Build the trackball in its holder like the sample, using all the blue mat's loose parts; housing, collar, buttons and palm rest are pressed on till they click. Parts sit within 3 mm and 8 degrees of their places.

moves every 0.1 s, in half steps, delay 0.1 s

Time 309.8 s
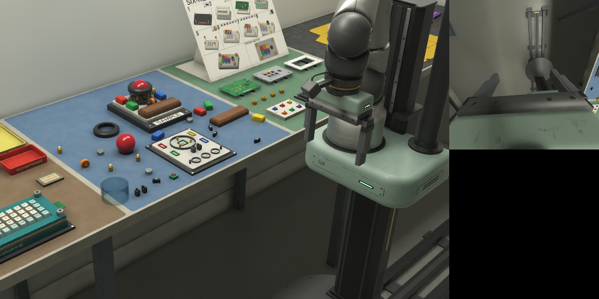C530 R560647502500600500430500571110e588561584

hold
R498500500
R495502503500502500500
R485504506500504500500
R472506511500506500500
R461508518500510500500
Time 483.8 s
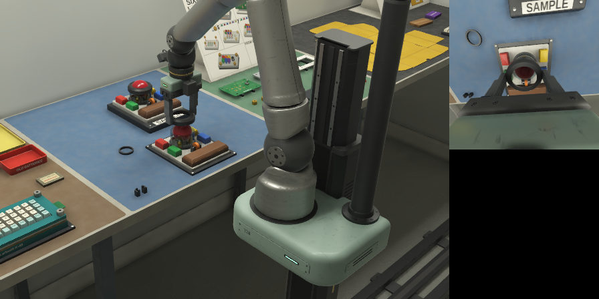C530 R480697628500600500571500570076e525583573

R502524500
R500522500
R500514500
R500506500
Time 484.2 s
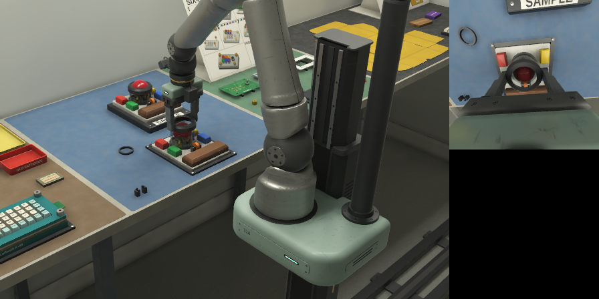C530 R480702628500600500571500570076e523584574

R500502500
hold
hold
R500506500
R498510500
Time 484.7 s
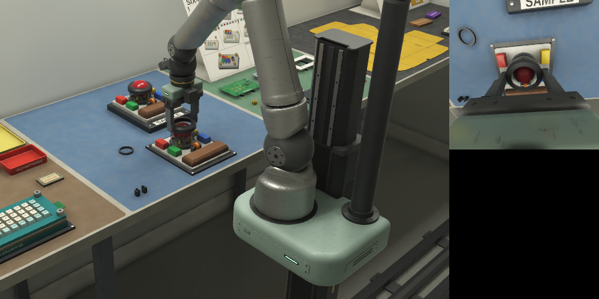C530 R480702628500600500571500570076e523584575

R498510500e500504510
R500508500
R502506500
R500506498
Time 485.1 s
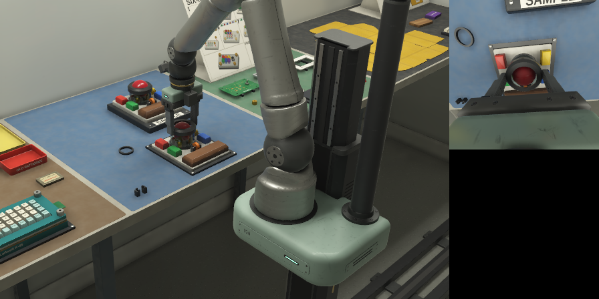C530 R480705628500600500571500570076e522585576

R500508500
R500508500
R500504500
hold
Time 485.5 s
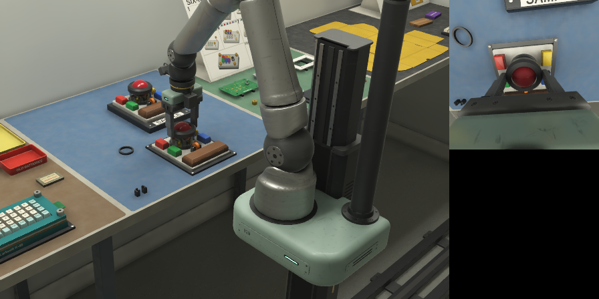C530 R480706628500600500571500570076e522585577

hold
R500508500
R500514500
R500522500
R500530500
hold
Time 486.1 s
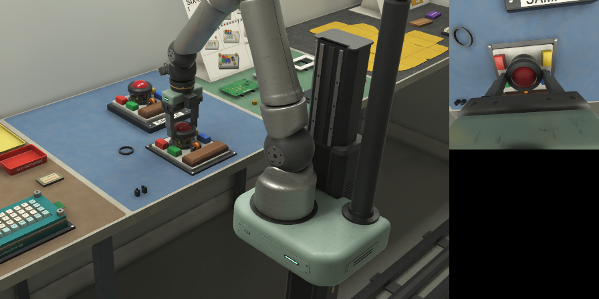C530 R480706628500600500571500570076e521585577

hold
R500518500
R500512500498498499500
R500506500
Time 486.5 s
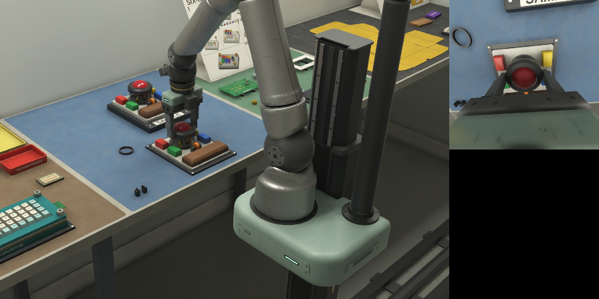C530 R480707628500600500572500570076e521586577

R500502500
hold
hold
R500502500500498500510
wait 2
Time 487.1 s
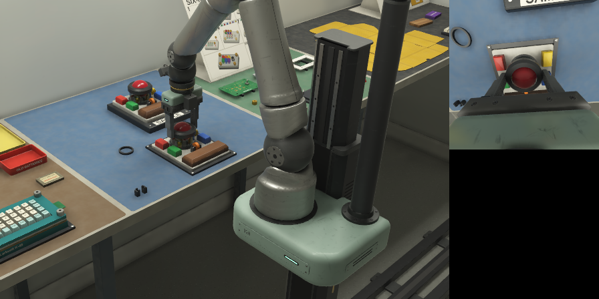C530 R480707628500600500572500570084e521586577

hold
R500488500
R500472500
R498448500
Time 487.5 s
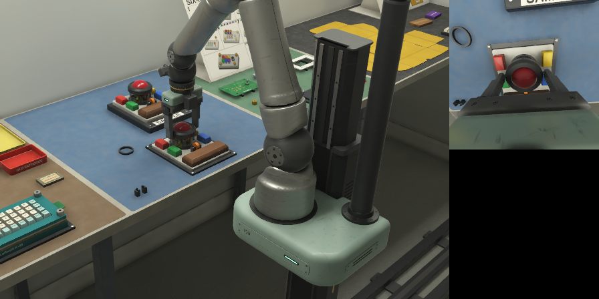C530 R480706628500600500571500570086e521585577

R495422505
R494408510
R491406513
R488418511
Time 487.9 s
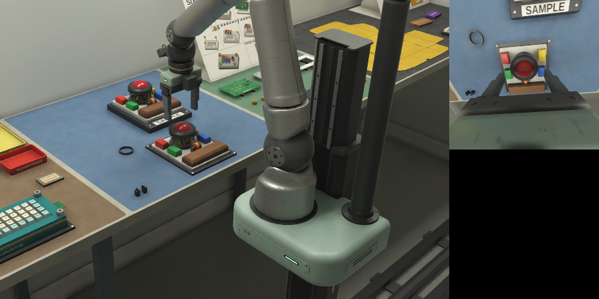C530 R479690629500600500571500570086e528583571

R491440506
R497464503
R499486502
hold
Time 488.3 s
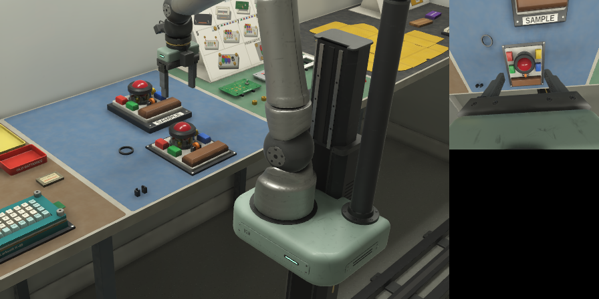C530 R477676631500600500571500570086e532581568

hold
R500500500
hold
hold
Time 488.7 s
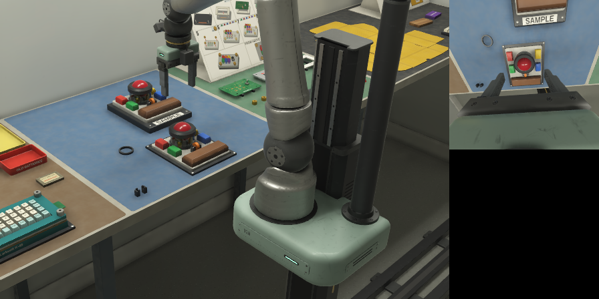C530 R477676631500600500571500570086e531581568

hold
hold
hold
hold
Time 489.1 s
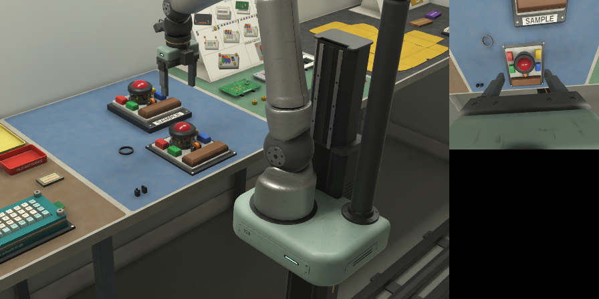C530 R477676631500600500571500570086e531581568

hold
hold
hold
hold
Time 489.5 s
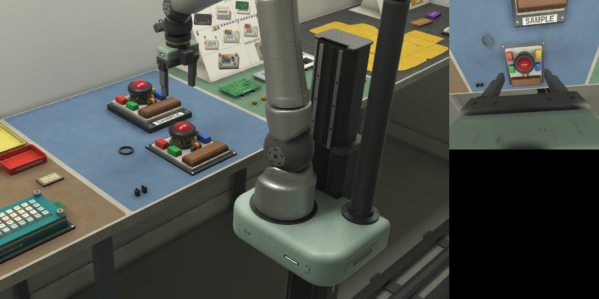C530 R477676631500600500571500570086e531581568

done
